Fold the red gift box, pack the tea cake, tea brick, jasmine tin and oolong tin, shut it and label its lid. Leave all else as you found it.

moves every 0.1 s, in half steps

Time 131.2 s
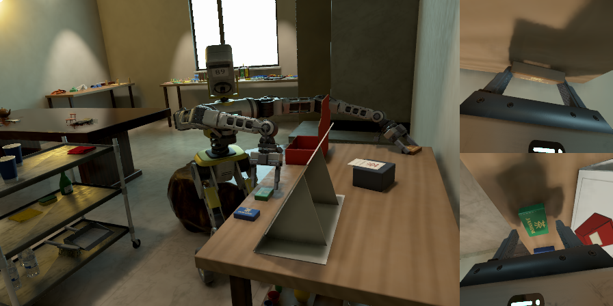C517 R520629539485594469590500456076e466568591 L701633627551564442575500566090e616585700

R499528497e503508499
R499524497 Le501494498
R499516497 L500500500500500500495
hold
hold
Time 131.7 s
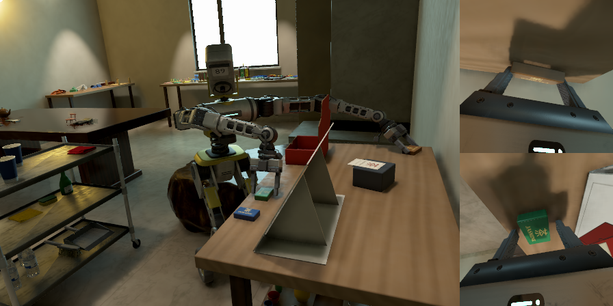C517 R520634538485594469590500457076e467570591 L701633627551564442575500566090e616584699

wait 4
L502500501
hold
hold
hold
R500500500500500500469
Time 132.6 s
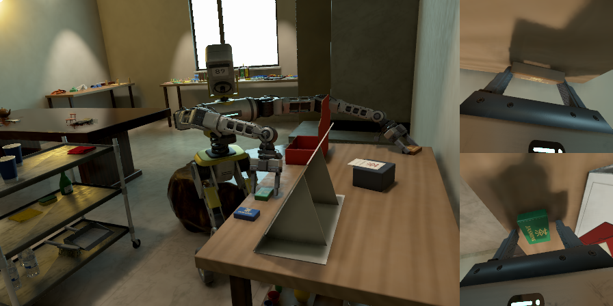C517 R520634538485594469590500457076e467570591 L701633627551564442575500566090e616584699

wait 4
R500500500500500500495
hold
hold
R500498500 L500496500
R500486500e502490501 L500486500e500484500
R500470500e500474500 L500470500e500470500
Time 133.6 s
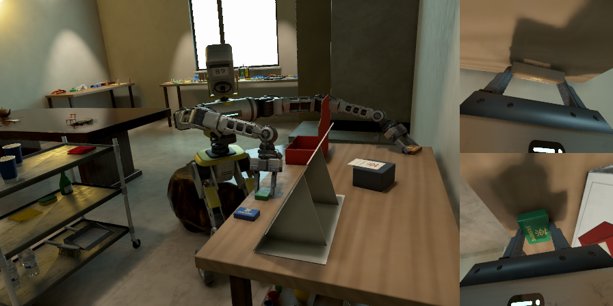C517 R520633538485594469590500457049e467569591 L701632627550564443575500566090e616583699

R500456500e500460500 L498456499e500460500
R500448500e500452500 L499448502e499454502
R500450500e500454500 L500450500e499454502
R500454500e500456500 L500454500e500456500
R500460500e500458500 L500458500e500458500
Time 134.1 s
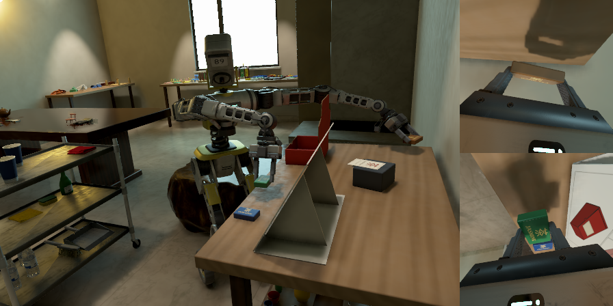C517 R520620538485594469590500457049e467557591 L701619627550564442575500566090e616571700

R500458500e500458500 L500458500e500458500
R500458500e500458500 L500458500e500458500
R500456500e500456500 L500456500e500458500
R500456500e500456500 L500456500e500456500
R500464500e502460501 L499464502e500458500
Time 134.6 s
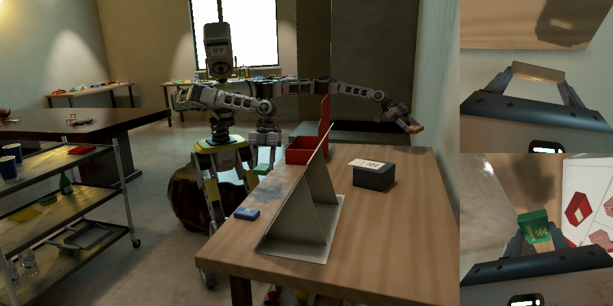C517 R520608538485594469590500457049e467545591 L701607627551564442575500566090e616559700

R500478500e502470501 L500478500e501468498
hold
L500498500
hold
hold
